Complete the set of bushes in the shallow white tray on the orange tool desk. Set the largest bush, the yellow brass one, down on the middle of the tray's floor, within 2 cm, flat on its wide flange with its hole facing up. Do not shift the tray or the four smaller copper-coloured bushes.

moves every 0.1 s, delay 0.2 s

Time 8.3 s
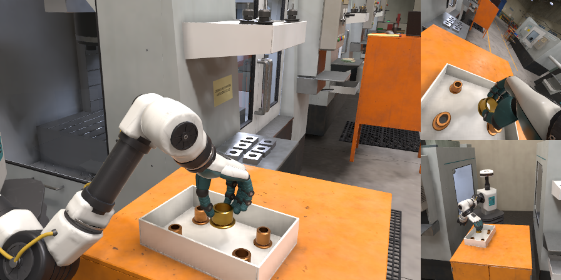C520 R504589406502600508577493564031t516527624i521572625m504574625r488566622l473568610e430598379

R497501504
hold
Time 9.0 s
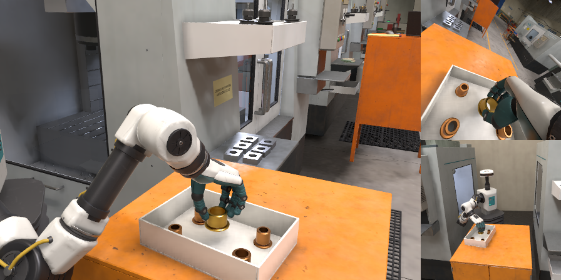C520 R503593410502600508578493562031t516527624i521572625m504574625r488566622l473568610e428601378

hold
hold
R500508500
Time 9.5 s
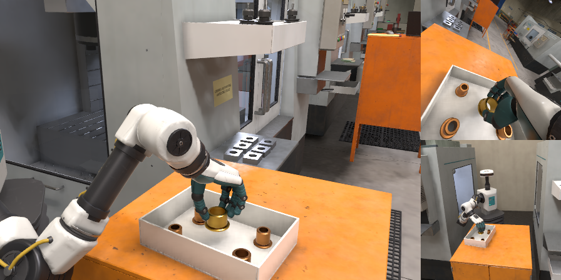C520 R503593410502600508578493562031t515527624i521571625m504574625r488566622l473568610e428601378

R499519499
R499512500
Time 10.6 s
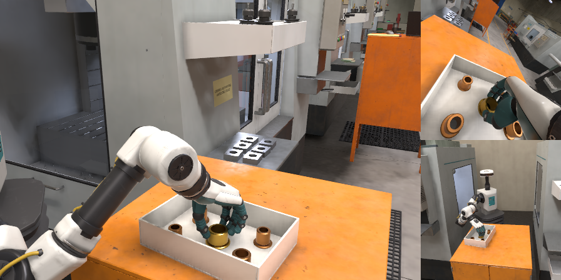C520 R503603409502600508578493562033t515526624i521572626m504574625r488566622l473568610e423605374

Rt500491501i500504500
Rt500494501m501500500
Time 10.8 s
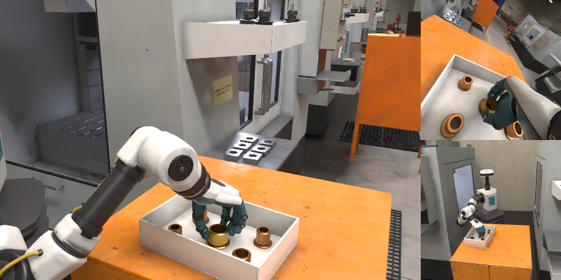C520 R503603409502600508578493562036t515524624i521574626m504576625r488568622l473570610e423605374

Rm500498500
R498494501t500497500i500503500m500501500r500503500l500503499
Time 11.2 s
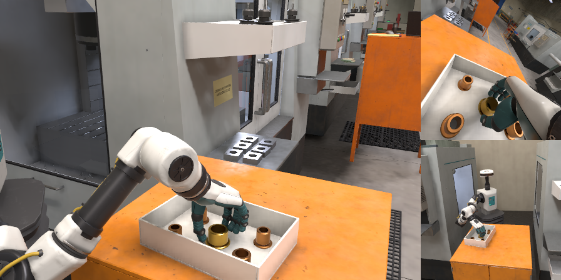C520 R503603409502600508578493562048t515516625i521578626m504578625r488579622l473580610e423605374

R499464501l500501500
R497453500t500496500i500504500m500504500r500504500l500504500
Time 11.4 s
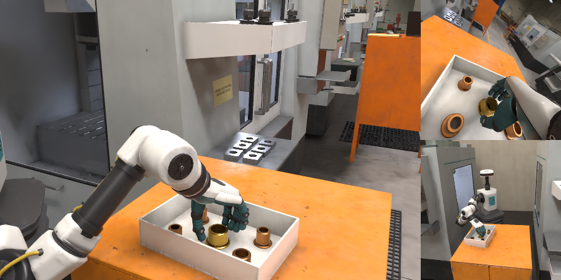C520 R503602409502600508578493563051t515514624i521580625m504580625r488580622l472582609e423604374

R494447497t500496500
R491450495t500493500i500507500m500507500r500507500l500507500
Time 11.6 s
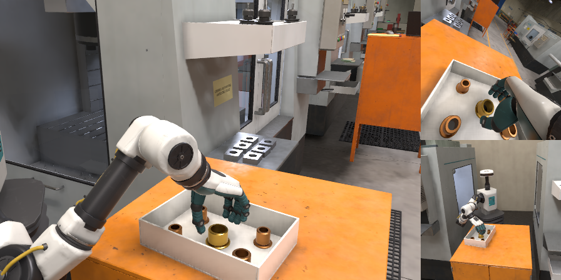C520 R503596409502600508578493563052t515513624i521581625m504581625r488581622l472583609e426602377

R488458492
R489472493t500496500
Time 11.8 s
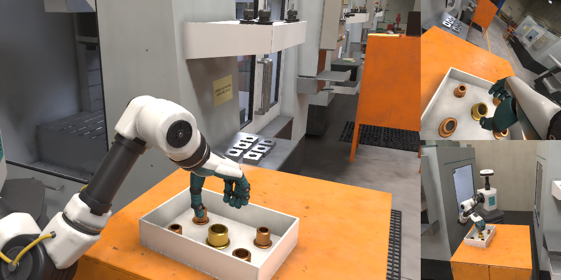C520 R503587408502600508578493562058t515511624i521583625m504584625r488584622l472586609e430598379

R493485496
hold
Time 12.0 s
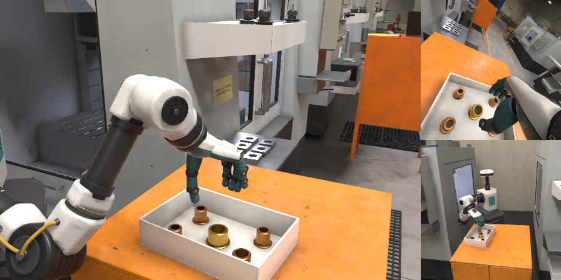C520 R501579407502600508578493563065t515507624i521587625m504587625r488588622l472591609e433594380

hold
R499498501
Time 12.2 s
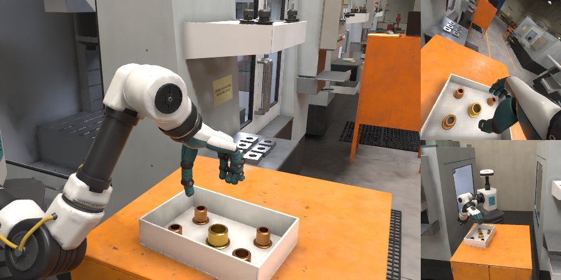C520 R499575406502600508578493562068t515506624i521588625m504588625r488588622l472590609e433592380

R498498501
hold
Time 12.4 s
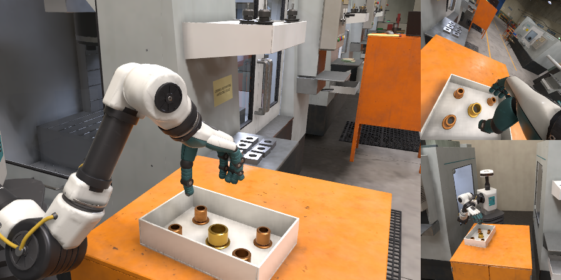C520 R499575406502600508578493562068t515506624i521588625m504588625r488588622l472590609e433592380

hold
hold
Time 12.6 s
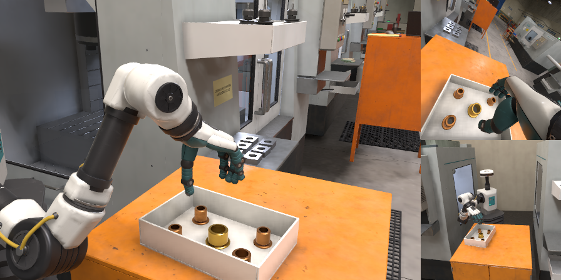C520 R500575406502600508578493563068t515506624i521588625m504588625r488588622l472590609e434592380

hold
hold
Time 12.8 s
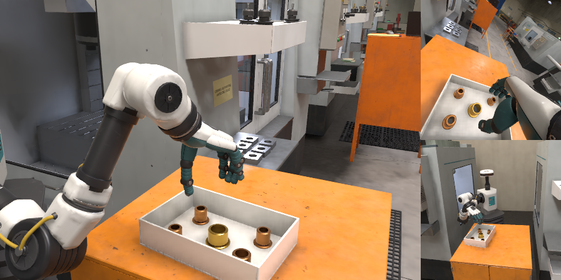C520 R499575406502600508578493562068t515506624i521588625m504588625r488588622l472590609e433592380

hold
hold
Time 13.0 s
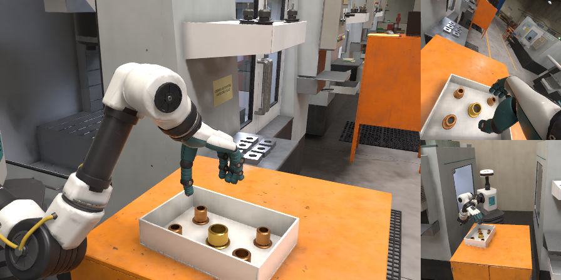C520 R499575406502600508578493562068t515506624i521588625m504588625r488588622l472590609e433592380

hold
hold
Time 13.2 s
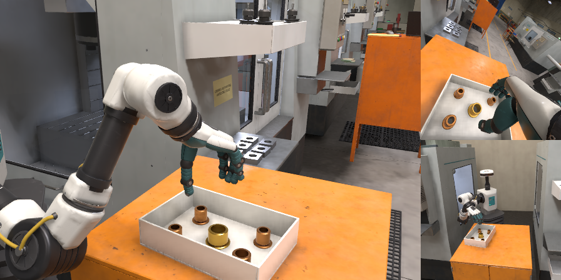C520 R499576406502600508578493562068t515506624i521588625m504588625r488588622l472590609e433592380

hold
hold
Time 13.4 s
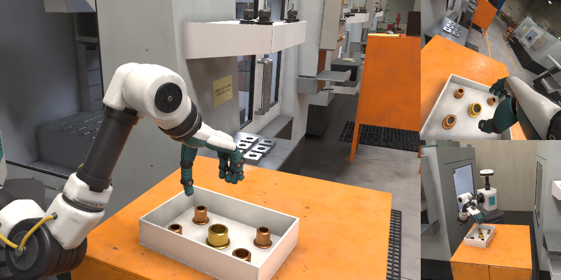C520 R499575406502600508578493563068t515506624i521588625m504588625r488588622l472590609e433592380

done
